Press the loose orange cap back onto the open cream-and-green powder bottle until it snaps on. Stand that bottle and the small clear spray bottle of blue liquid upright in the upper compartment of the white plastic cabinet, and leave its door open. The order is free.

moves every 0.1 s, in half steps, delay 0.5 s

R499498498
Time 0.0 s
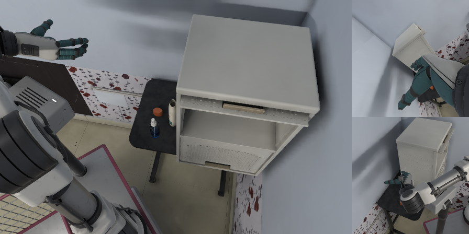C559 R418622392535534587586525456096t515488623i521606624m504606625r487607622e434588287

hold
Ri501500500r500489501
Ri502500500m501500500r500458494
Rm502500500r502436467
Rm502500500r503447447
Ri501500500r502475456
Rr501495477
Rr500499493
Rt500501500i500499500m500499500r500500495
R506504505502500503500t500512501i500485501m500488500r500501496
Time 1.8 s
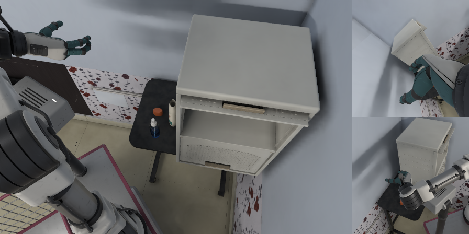C559 R423625396533533588585531457078t515500624i524590625m506595625r490540566e435588287

R570572538516500528500t501515498i500492499m500492498r500500497
R564578533516500528500t500505499i500496499m500497499r500500499
R559588526516500528500t500498500i500501500m501500500r500500501
R551594519513502528500m500503501r500500502
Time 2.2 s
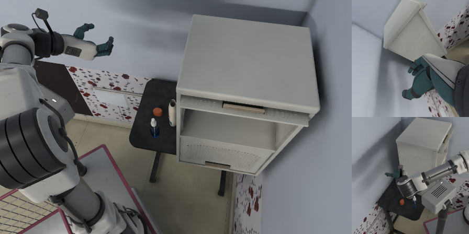C559 R438637407529528592576551460053t515513624i524581625m506581625r490540566e439588288

R545598514511500529500e492510533
R539598513508500529500
R537602513507500530500
R537602513504500529500
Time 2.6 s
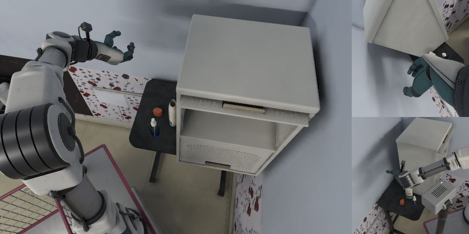C559 R453652416525522594564569466037t516523623i524574625m506575624r490540564e441588292

R531600512500500530500
R528602512496500532500
R528602514495502534500
R522604513491504531500
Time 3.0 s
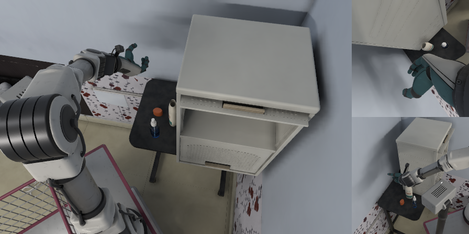C559 R463673420522519596548584473048t515516624i524578625m506578625r490540566e439590299

R517604513488508528500
R511602512486512525500
R502602513482516523500e598548570
R498594514476518518500e602554564
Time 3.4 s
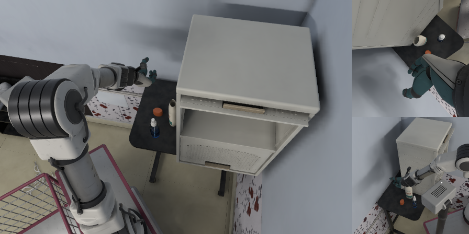C559 R470695423518522596528592474048t515516624i524578625m506578625r490540566e438595312

R492582513471518511500
R485566511467516509500
R480550510466514505500
R481538509465514503500
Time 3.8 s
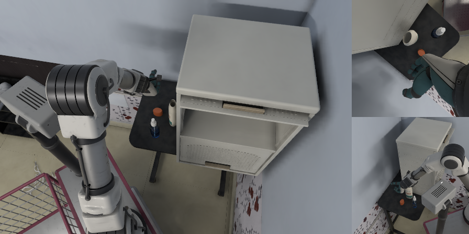C559 R474718427518533593506594465048t515516624i524578625m506578625r490540566e449603328

R479532508464512502500
R480530507466512500500
R481528504464512499500
R481524501463512497500
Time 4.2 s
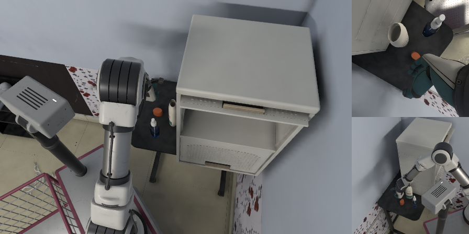C559 R474735429525550583492587450048t515516624i524578625m506578625r490540566e467614341

R482522499463512497500
R482520496465510496500e490570544
R484514492465510493500e492572540
R485510489464510494500e494576539
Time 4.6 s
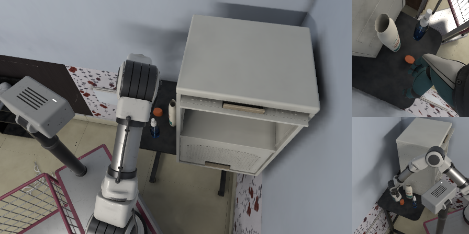C559 R470745430531572562484569429048t515516624i524578625m506578625r490540566e472627350

R485506486464510494500e489574535
R485504483465510493500e486574532
R483502480465510493500e487576529
R485500479465510493500e484572526
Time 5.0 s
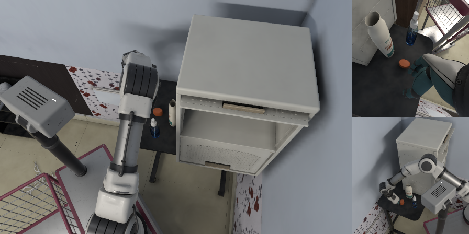C559 R467751430537585538478548415048t515516624i524578625m506578625r490540566e470640360

R485500479466508495500
R487500482475508496500
R492500486482506496500
R497496492490502497500
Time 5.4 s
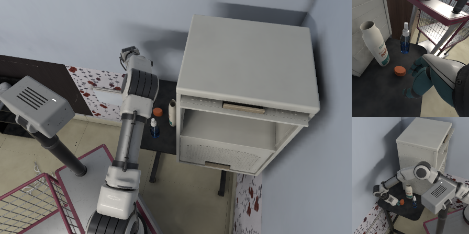C559 R463753426542590512473525407048t515516624i524578625m506578625r490540566e468655367

hold
hold
R500498497
hold
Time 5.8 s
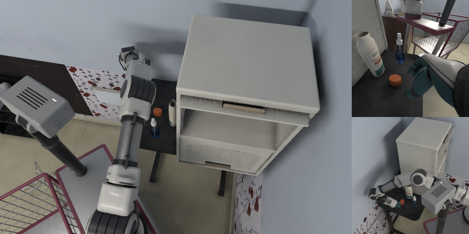C559 R460754421545589489468504405048t515516624i524578625m506578625r490540566e464668372

hold
hold
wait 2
R499494496
hold
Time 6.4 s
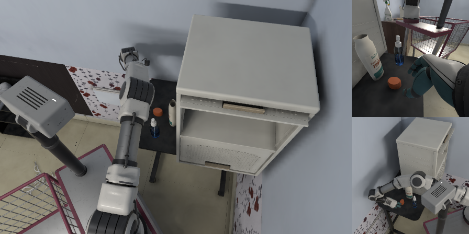C559 R460754420546587484467500406048t515516624i524578625m506578625r490540566e463671372

hold
R500498497
R511506492
R524518485
R536528481
R539532479
R534530482
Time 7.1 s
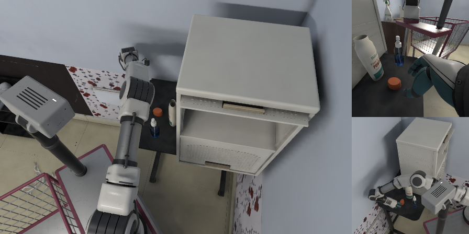C559 R460754420546587484467500406048t515516624i524578625m506578625r490540566e463670372

R529528486
R522522489498500501500
R517516490
R511508495
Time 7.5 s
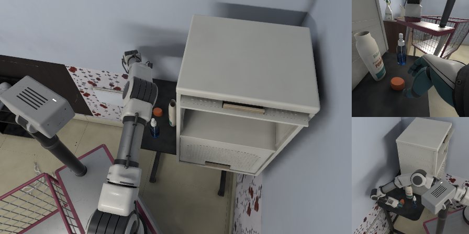C559 R465758418546587484467500406048t515516624i524578625m506578625r490540566e467670372

hold
hold
hold
Rt500506500i500495500m500495500
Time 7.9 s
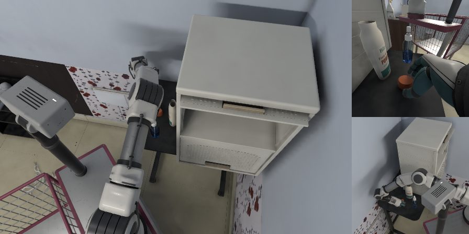C559 R471764415546587484467500406048t515516624i524578625m506578625r490540566e471672371

hold
hold
Rt500504500i500495500m500495500
Rt500503500m500495500
Rt500503500i500495500
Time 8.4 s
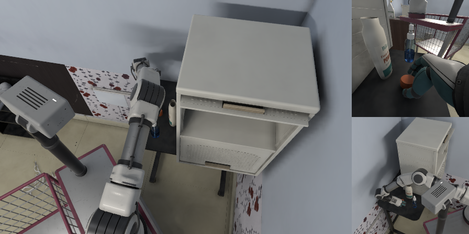C559 R472765415546588484467499406048t515516624i524578625m506578625r490540566e472673371

Rt500504500i500495500m500495500
Rt500499500i500495500m501500500
Rt500506499i500497499m500497499
Rt502522494i499491497m500491496r500500497
